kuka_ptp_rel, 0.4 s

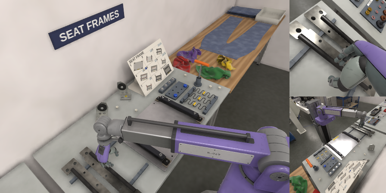R joints -24 88 184 14 -88 -68, 622 288 117, -7 -41 -91, -6 91 -40, 38, tips 15 21 122, 21 74 123, 4 74 123, -12 75 119, -27 74 107. Torso joints 716. Base. Camera 163 560 999, 48 -56 -68, -79 -62 -4

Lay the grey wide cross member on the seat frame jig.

PTP_REL {A1 -6.90, A2 -1.96, A3 67.7, A4 -0.04, A5 0.75, A6 8.32}
GRIP(37.6)
